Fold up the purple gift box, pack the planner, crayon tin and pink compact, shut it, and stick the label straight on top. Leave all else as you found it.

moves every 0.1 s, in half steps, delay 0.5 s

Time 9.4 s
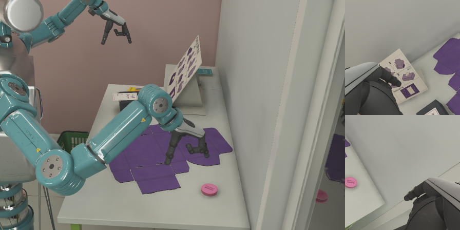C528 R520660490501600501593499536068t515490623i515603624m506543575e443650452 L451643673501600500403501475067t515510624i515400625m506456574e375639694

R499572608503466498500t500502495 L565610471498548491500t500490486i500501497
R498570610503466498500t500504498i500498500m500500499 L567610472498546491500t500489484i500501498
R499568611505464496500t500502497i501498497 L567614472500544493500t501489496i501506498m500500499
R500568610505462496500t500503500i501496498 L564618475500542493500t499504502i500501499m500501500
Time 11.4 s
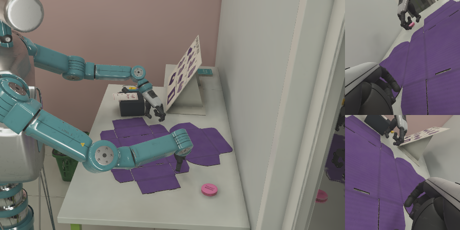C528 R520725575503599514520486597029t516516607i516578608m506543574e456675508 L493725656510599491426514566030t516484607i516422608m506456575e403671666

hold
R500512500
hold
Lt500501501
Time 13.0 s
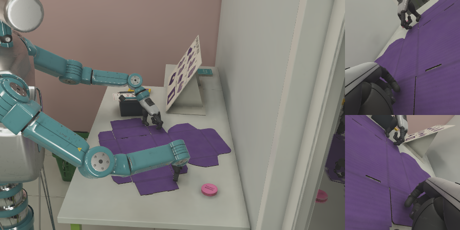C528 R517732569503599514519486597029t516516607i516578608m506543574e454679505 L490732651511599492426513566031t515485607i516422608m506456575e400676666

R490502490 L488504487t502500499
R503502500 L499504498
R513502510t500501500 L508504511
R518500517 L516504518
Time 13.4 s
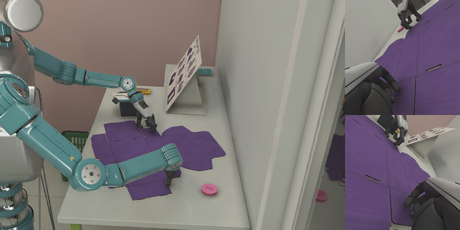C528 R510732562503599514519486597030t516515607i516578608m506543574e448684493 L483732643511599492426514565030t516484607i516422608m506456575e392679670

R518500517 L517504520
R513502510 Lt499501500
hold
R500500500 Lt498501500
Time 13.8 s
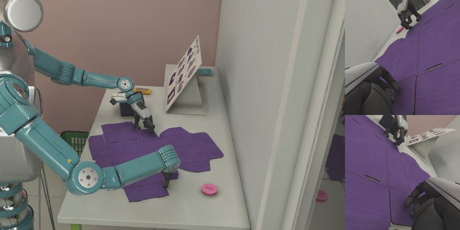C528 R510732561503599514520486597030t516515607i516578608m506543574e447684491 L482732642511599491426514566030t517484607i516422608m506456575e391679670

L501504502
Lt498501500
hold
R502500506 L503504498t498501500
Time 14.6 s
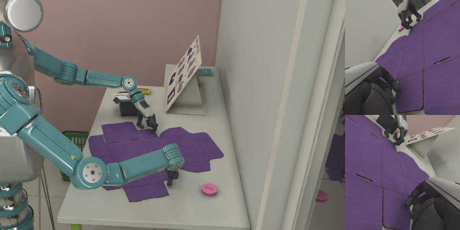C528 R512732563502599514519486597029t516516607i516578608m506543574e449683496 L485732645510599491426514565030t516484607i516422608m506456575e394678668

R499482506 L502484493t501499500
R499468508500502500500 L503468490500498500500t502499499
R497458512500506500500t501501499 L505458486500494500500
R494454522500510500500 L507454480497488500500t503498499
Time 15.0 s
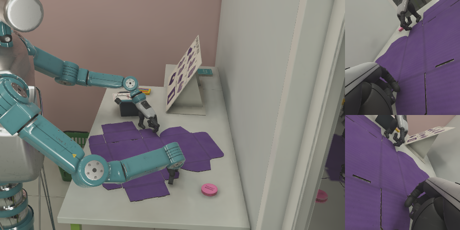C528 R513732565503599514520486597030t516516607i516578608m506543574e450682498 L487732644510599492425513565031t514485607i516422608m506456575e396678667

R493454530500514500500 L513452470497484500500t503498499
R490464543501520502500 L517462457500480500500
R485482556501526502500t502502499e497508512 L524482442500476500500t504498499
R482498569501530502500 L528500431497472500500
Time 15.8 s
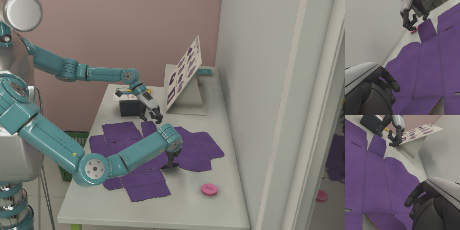C528 R512717573505599513534486593030t515515607i516578608m506543574e451680497 L490717637512599494416513553031t514485607i516422608m506456575e396675669

R490526530503534498500t499498500 L511526469501466494500
R492530523502526499500t499498500 L509530478500474497500t499502500e502518466
R498532517500518500500 L508532487500482500500e502510476
R494502502499504498500t499499500 L496500495500496500500t499501500
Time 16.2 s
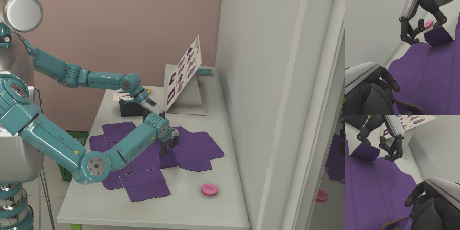C528 R509721587506599511556488582027t518518606i516578608m506543574e449685506 L497722624511599496406512531028t518482606i516422608m506456575e401680660

R488452481499488498500t499499500 L479452506500512500500
R475426464500476500500 L460424513500524500500t499501500
R458432451500470500500 L437434513500530500500t499500500
R440456440500468500500t500501500 L416456511500532500500
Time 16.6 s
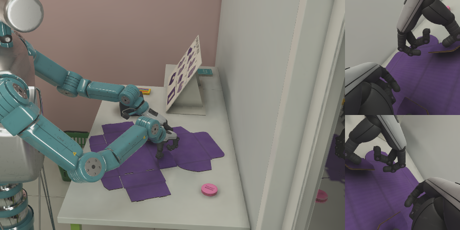C528 R508727592509599510569486571029t517516607i516578608m506543574e445688511 L499727619513599499402513514030t517484607i516422608m506456575e402684654

R428476431501468502500 L399476509500532500500
R419494423500468503500 L389494509498532501500
R414506417498468501500 L381508512498532501500
R412518414498470501500 L378518514500530503500
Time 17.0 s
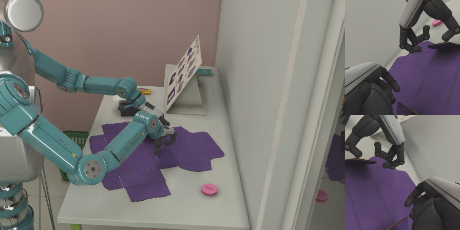C528 R504717587509599511562486577030t516515607i516578608m506543574e445688507 L493718621513599497404514523031t516485607i516422608m506456575e400682658

R415528414501472502500 L381528515500528503500
R423538421500476503500 L391536515498524501500
R435544431500480503500 L408544514498520501500
R447550443498484501500 L422550513500514503500
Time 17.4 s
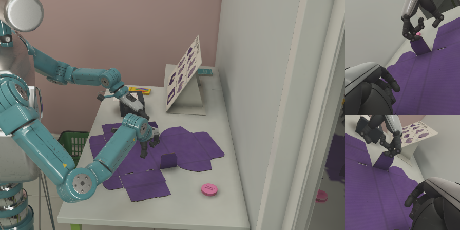C528 R489713573506599513544486589029t516516607i516578608m506543574e442688488 L472713623513599494411514544031t516485607i516422608m506456575e386680672

R457554450500488500500 L434554512501512502500
R469544463500492500500 L452544509500508500500
R486524481 L476524505
hold
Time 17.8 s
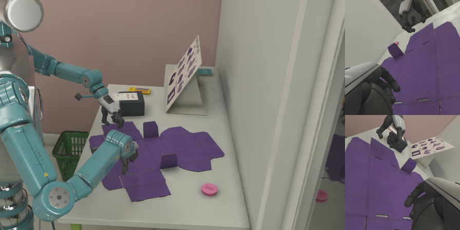C528 R472719556504599513527486595029t516516607i516578608m506543574e431685467 L448719626512599492421514559031t516485607i516422608m506456575e366675683

hold
hold
R505514504 L504514502
R510526507500498500500 L507526502
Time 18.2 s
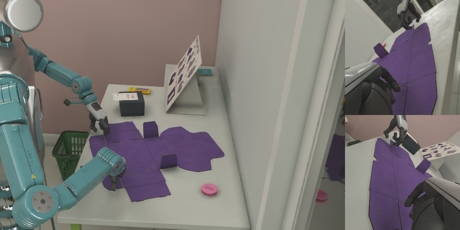C528 R463729547503599514519486597029t516516607i516578608m506543574e423680455 L436729628511599491425514565031t516485607i516422608m506456575e354670686

R507520512 L506520495
R498506514 L506506488
R497500510 L504504489
R499498506 L504502495500498500500t501499500
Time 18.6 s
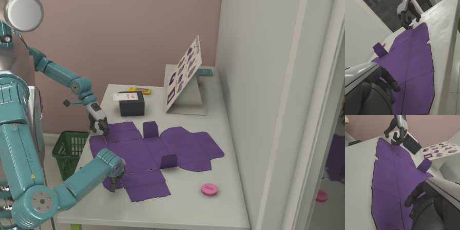C528 R464729547503599514519486597029t516516607i516578608m506543574e423680455 L436730628511599491425514565031t516484607i516422608m506456575e354670686

R499486506 L501490494
R498472507 L502476493
R497462510501504502500t502501499 L504462489499496498500t502498499
R495458516501510502500 L508456484497492500500t503498499
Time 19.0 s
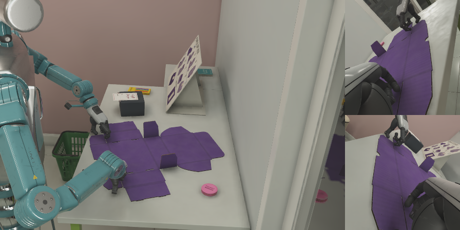C528 R465732549503599513518486597029t515516607i516578608m506543574e423683458 L437732627511599492425514565031t515485607i516422608m506456575e355673685

R492454526501514502500 L511452474498486501500
R489456536501518502500t503502499 L516454465500482500500t503497498
R486470551500522500500 L523470450499478498500
R483490563502528499500t504502499 L529490438499472498500t504497499e535562453
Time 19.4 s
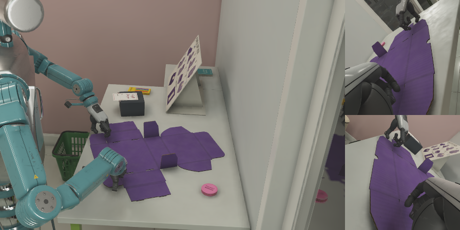C528 R465729549503599513518486597030t514515608i516578608m506543574e424682458 L437729627510599492425513564031t514485608i516422608m506456575e356673685

R481506572503532500500 L534508429497468500500
R484526572502534503500 L537528429497464500500t505498499
R490542563500538503500t503497501 L533546445500462500500t503502501
R493548550500540500500t500495501 L526546458498460497500t500504501
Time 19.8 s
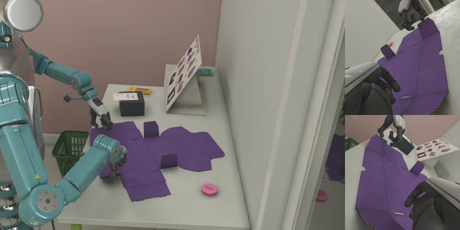C528 R464719554504599512528487595030t514515607i516578608m506543574e425683460 L440720623511599494419512557031t514485607i516422608m506456575e357674684

R489530536503536498500t500497501 L515530466499464496500t499503501
R491530524502530499500 L509530476500470497500t499503501
R497532520500522497500t499498500 L510532483500478497500t498503501
R498520514500512497500 L507520490499488498500
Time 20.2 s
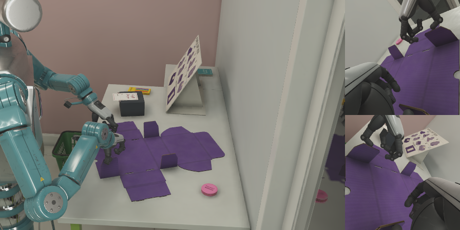C528 R460718567506599511549488586026t518519606i516578608m506543574e424694474 L445719609511599496408512537026t519480605i516422608m506456575e366686673

R502474499500496500500t498499500 L500474503500504500500
R511428484500482500500 L499428518500518500500t499500500
R528416474500470500500 L507416535500528500500
R541430469500464500500t500501500 L513428550500534500500
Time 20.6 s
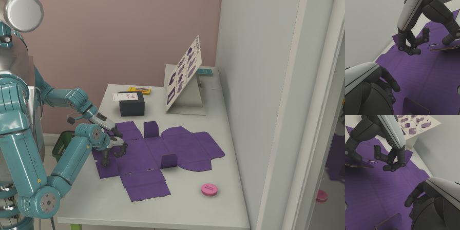C528 R459726575508599510568487572030t518516607i516578608m506543574e414703487 L449726603513599498402513514030t518484607i516422608m506456575e367698658

R557452459500464500500 L518450567500536500500t500499500
R566472448500466500500 L519470581500536500500
R573492437501466502500 L517492595500534500500
R575508431501468502500 L514510602498532501500
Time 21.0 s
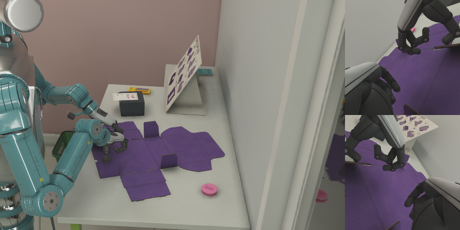C528 R460718574509599511564486576031t516515607i516578608m506543574e416702488 L449718605514599497403514520031t516485607i516422608m506456575e368697658

R577524427501468502500 L514524608498532501500
R578536424500470500500e516470475 L512534609498530501500
R572546426500470500500e514482492 L507546602500530500500
R560558430500470500500e514492505 L503558593500530500500
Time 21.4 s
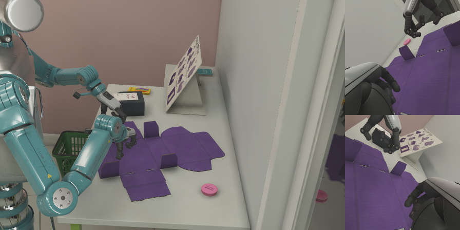C528 R472709564506599512542486590030t516516607i516578608m506543574e430692478 L453709620513599495411514544030t516484607i516422608m506456575e371684674

R541570441500472500500 L495572569500528500500
R520576457500474500500 L489576546500526500500
R506552478499484498500 L490550523
R501520492 L496518508502506499500
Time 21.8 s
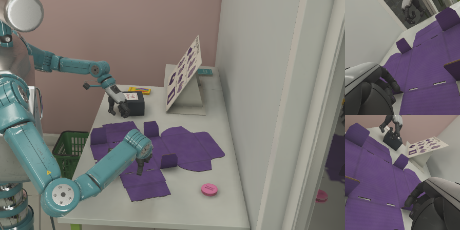C528 R489714548503599514521486597030t516516607i516578608m506543574e435683468 L456715642510599491423514562030t516484607i516422608m506456575e366672685

hold
hold
hold
R500512503 L501512502
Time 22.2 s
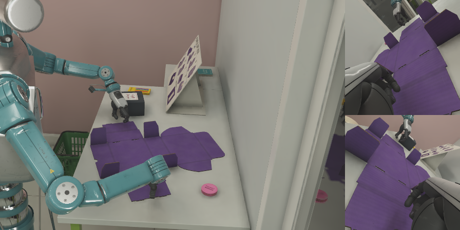C528 R496728537499599515502485599030t516516607i516578608m506543574e438682471 L454729655509599489436514576030t516484607i516422608m506456575e367674684

R498522504 L504522502
R496518511 L506518495500502500500
R495506514 L506506488
R496500511 L502504489
R499498506503500500500 L501500494497500500500
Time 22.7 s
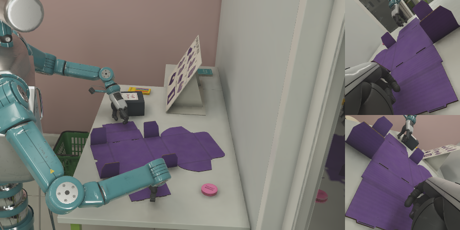C528 R496729537500599514501486599030t516516607i516578608m506543574e438683471 L454730656509599489437514577030t516484607i516422608m506456575e367674683

R498486504514500502500t500501499 L499488496490500493500
R497470502527500499500 L499472496478500484500
R495458504537502499500 L500458493470500477500t501498499
R494456509543502500500 L500454487468500474500
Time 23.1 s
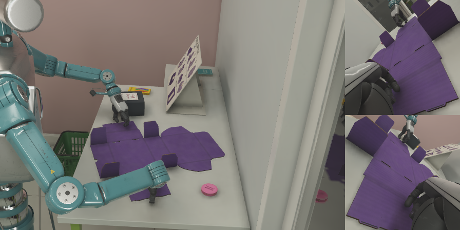C528 R495732539500599514501486599030t516516607i516578608m506543574e437684472 L455732655509599490438514577030t516484607i516422608m506456575e369676682

R492454516540500500500t501502499 L504454482468500474500t501497498
R492460516533500500500 L504460482474500479500
R500494497506500501500 L498494501495500496500
R508534477480500500500t502502499 L493532520515500514500t502498499
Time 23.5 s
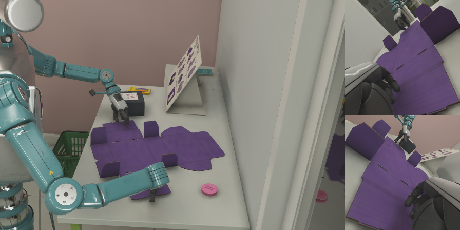C528 R495729539500597523501477597031t515515607i516578608m506543574e436685471 L455730655514597483439522576032t515486608i516422608m506456575e366676682

R510556477466500501500 L494556522524500522500
R506558491466500501500t501500500 L497558512527498522500t500501500
R501538504477500500500t500499501 L502538496518498514500
R496514511t499498501 L504514489
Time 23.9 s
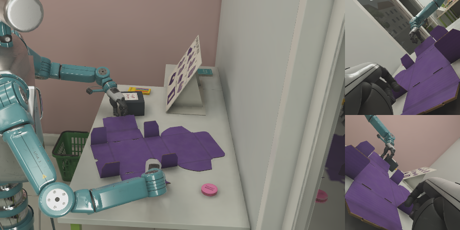C528 R494719542501588548502452588029t515516607i516578608m506543574e432687470 L456719652530588464445547569030t515484607i516422608m506456575e361679681

R494500509 L503502490501500502500
R498498504 L501498494t500501500
R500490503 L500488497
R498478504 L500478497
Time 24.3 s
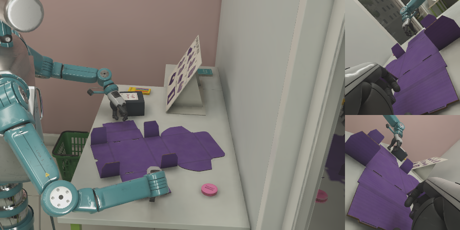C528 R496729538500595530502470595028t517518606i516578608m506543574e434685471 L455729656519596477440529574028t517482606i516422608m506456575e364678681

R498470507t500501499 L501470494
R499466508 L503466490
R497460512501500502500 L505460486499500498500
R493456518504500502500 L507456482496500498500e500484510
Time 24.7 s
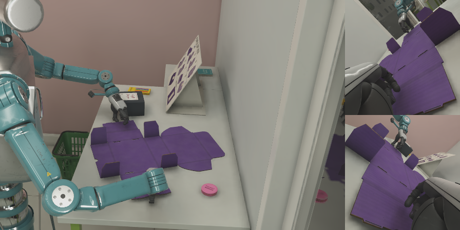C528 R495731539500597526501474597030t516516607i516578608m506543574e435686471 L455731655516597480439525575030t516484607i516422608m506456575e366677681

R491452524508502501500 L509450476492498493500e497486510
R490446530514504499500 L511446469488496491500
R486444538523504500500 L514444462482496486500
R483444543530504500500t501501500 L515444456477496480500
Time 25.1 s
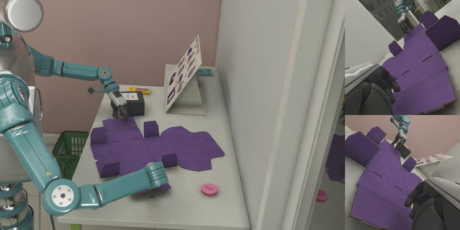C528 R495725540501597526502474597030t516516607i516578608m506543574e435684470 L455725654516597480439525575030t516484607i516422608m506456575e365676683

R480448550536504498500 L516448448472498476500
R479450556539502498500 L518450444472498476500
R477458560534500499500e485526524 L520458437474500479500
R475466564527500499500t501500500 L522466436480500483500
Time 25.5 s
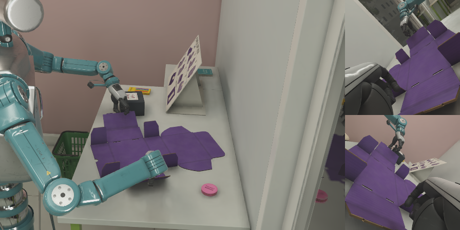C528 R493715545501595531503469595029t515516607i516578608m506543574e436683469 L457715649520595476439531573031t516485607i516422608m506456575e364673684

R476476568517502500500 L524476432486498488500
R476484571509504498500 L525484431492496493500
R477492570503504500500t501499500 L525492431498496497500e529508488
R478498564501506502500t500499500 L523500435499494498500
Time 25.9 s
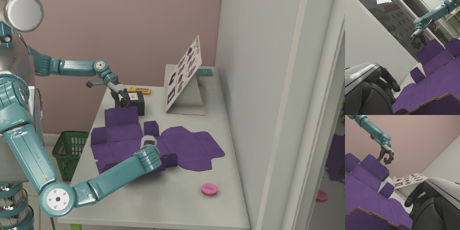C528 R490703555503585553504447585029t516517607i516578608m506543574e432688472 L461703638535585461444552564030t516484607i516422608m506456575e363677682

R481504554 L519506446500494500500
R486506538499504498500 L513506460500496500500
R500498503493506500500 L502498499506496505500
R514488469486506501500 L491488534511494512500
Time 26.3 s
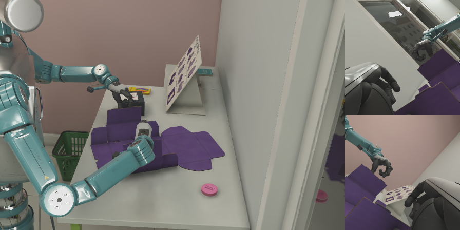C528 R485697570504577564505436577029t516517607i516578608m506543574e431692478 L466697624542577453449564558030t516484607i516422608m506456575e366682677

R521484449477506502500 L484482552516492518500
R523480448468508504500 L485480554521492522500
R518476464460512507500 L492476539526488528500
R512472483459516509500 L498472521527484532500
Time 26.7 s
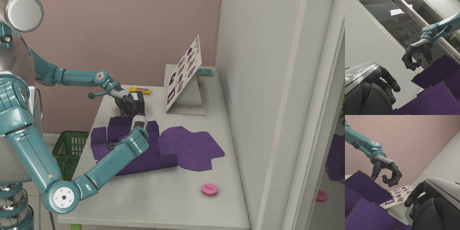C528 R481697581506577563508436577030t516516607i516578608m506543574e431694483 L470698613544577454447564556030t516484607i516422608m506456575e372684675

R508480494474512505500t499500499 L503480510518488521500
Rt499500500
L499500498501500502500
R500500500500500500500
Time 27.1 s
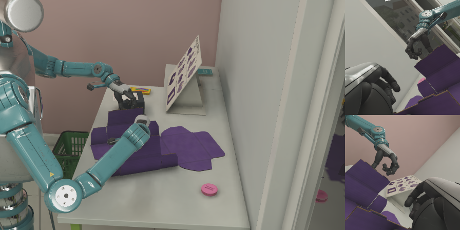C528 R484694572507586550513449585030t516516607i516578608m506543574e436688477 L467695622537586465437551559030t516484607i516422608m506456575e371675682

R500500500
hold
Lt500501501i500499502
Lt501505508i500493510m499499511
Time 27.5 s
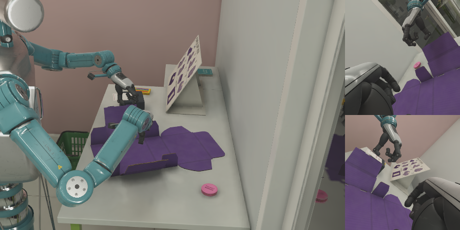C528 R486691569507595532521467592029t516516607i516578608m506543574e443682478 L467691625525595480427532560030t516484607i516422608m506456575e376670684

Lt502513515i502483516m499490531
Lt499522515i503480514m498462547
Lt498522509i504484507m499441539
Lt499515503m499447520
Lt499506499i503495499
Lt500503499m500489499
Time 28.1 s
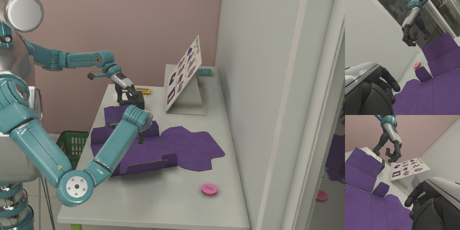C528 R486691569507595532521467592030t516516607i516578608m506543574e443682478 L467691625525595480427532560032t516485609i516420611m506457577e377670684

hold
hold
Rt501498504i499503505m500500504 Li500499500
Rt504492512i500512514m499501520
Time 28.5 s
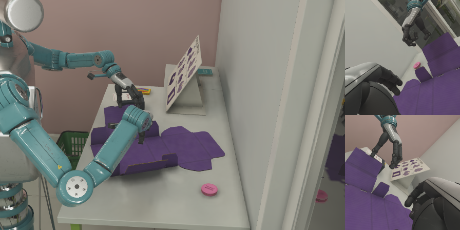C528 R486691569507595532521467592030t516516607i516578608m506543574e443682478 L467691625525595480427532560093t516509624i519398625m504405626e377670684

Rt500482516i502522516m498522542
Rt497476512i504523510m498555545
Rt499481505i505514503m499554530
Rt500489500i504506500m500539510
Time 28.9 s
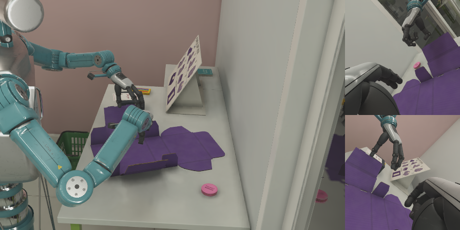C528 R486691569507595532521467592030t516516607i516578608m506543574e443682478 L467691625525595480427532560096t516512623i521395624m504394625e377670684

Rt500496499m500520500
hold
hold
R520508503490486497500t500504501i500499500m500499500 L505512471507512510500t500496501i500503501m500501500
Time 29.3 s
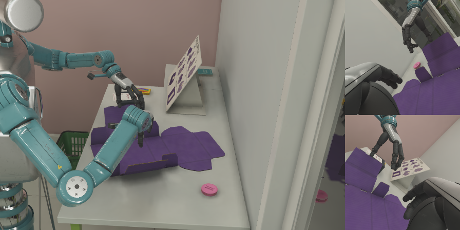C528 R486691569507595532521467592080t515495624i518603625m504576622e443682478 L467691625525595480427532560096t515512623i521394624m504394625e377670684

R536516505482472493500t500511501i500493501m500492500 L508526441515524516500t500488502i500512502m500507500
R550518507478464491500t500516501i500489500m500487500 L512530423518532521500t500483501i500517501m500512500
R550516507477462490500t499513500m500488500 L511528422520534523500t500485501m500512500
R548514507477462490500t499512500i500496498m500488500 L508530424518532521500t499489500i500511500m500512500
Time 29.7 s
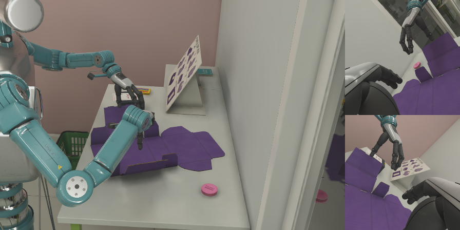C528 R486691569507595532521467592096t515488623i521604625m504605625e443682478 L467691625525595480427532560096t515512623i521394624m504394625e377670684

R545516506478464491500t500513500i500494499m500488500 L508536431516528518500m500512500
R543518507480468493500t500513500i500489500m500488500 L507546442511520514500t500494500i500506500m500512500
R538522507482472493500t500505500i500487500m500488500 L506558458507514510500t500495500i500505500m500505500
R532526506486480495500t500503500i500488500m500495500 L500580477i500504500m500504500
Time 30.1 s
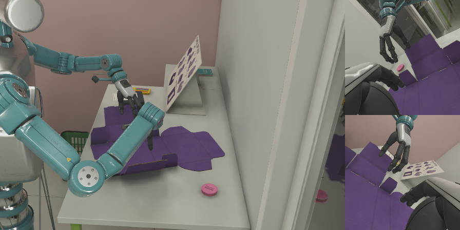C528 R494694570506598521501479598079t516501624i521594627m504596625e450678484 L468696613511599487436517575079t516499625i521408626m504402625e388671678

R524530505492488496500t500502500i500495500m500495500 L501592492501502502500i500502500
R513534508i500496500 L500584500t501490499i500507499m500505499
R507540510499498498500t500501500m500499500 L498564501t500499500i500502500m500501500
R500542510t501510498i500492499m500496499 L498544501i500499500
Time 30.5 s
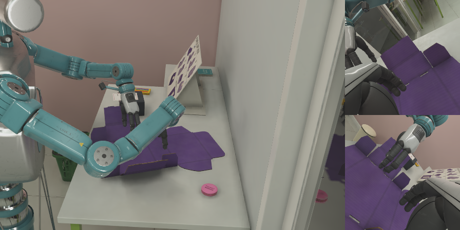C528 R503698571508599508475494597053t515515624i521584625m504582625e459670496 L469705600496600496449501586059t515490625i521417625m504417625e404671666

R497542510t500502500i500499500m500499500 L501530502
R498538507t500499500i500501500 L500522500
R498534507t500496501m500501501 L500516500
R498528507 L498514501
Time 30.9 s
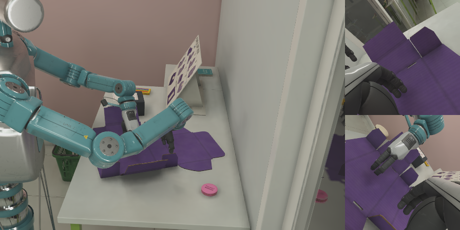C528 R508705572509600504467500594044t515517624i521576625m504576625e461666503 L469723598495600498451499587048t515484624i521422625m504420625e403677661

R499524506t500502500i500498500m500497500 L500516503
R502516503t500506500i500496500m500495500
Ri500496500m500494500 L498516504
Rt500505500i500496500m500495500 Lm499497501
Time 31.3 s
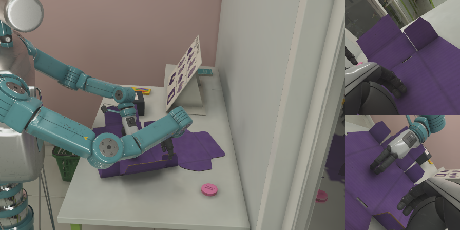C528 R507713574509600503467500594040t515520624i521574625m504574625e460669506 L469728598496600497451500587051t515486625i521420625m504421625e402680660

Rt500504500i500496500m500495500
Rt500504500i500496500m500495500 Lm499496502
Rt500504500i500496500m500495500 L498516504
Rt500504500i500496500m500495500
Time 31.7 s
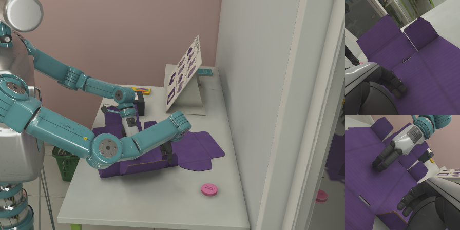C528 R507717575509599503467500594033t515523624i521571625m504571625e459671508 L469728598496600498451500587052t515487624i521420625m505421624e402680659

Rt500504500i500496500m500494500 Lt500499500m499495502
Rt500504500i500496500m500494500
Rt499504500i500496500m500494500 Lm499494502
Rt499505500i500496500m500494500
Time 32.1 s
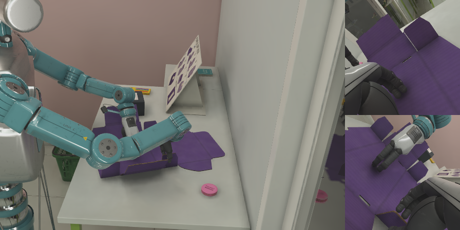C528 R507717575510599503467500594023t516527624i521567625m504565626e459671508 L469728598496600498451500587052t515487624i521420625m504421624e402680659

Rt500505500i500495500m500494500
Rt500505500i500495500m500494500 Lm499494503
Rt500505500i500495500 Lm499493503
Rt500501500i500495500m500499499
